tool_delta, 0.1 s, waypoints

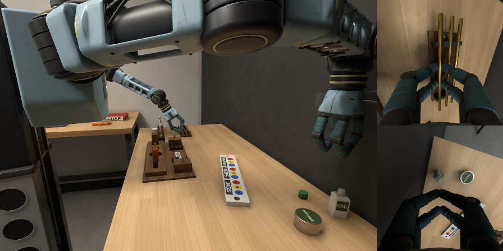R 325 158 387, 0 100 0, -90 0 -44, 0, tips 18 -6 127, 19 4 126, -19 6 127, -19 -4 127. L -51 282 1035, 52 85 9, 83 -53 15, 2, tips 19 9 131, 19 -9 131, -19 -9 131, -19 9 131. Base. Camera 309, 0 25 97, 100 1 0

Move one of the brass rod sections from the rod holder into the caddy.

R500500500499499500500t500504498i500494497m500491496r500508496 L499509484500500500499t500492497i500512495m500513494r500489495 B500500500
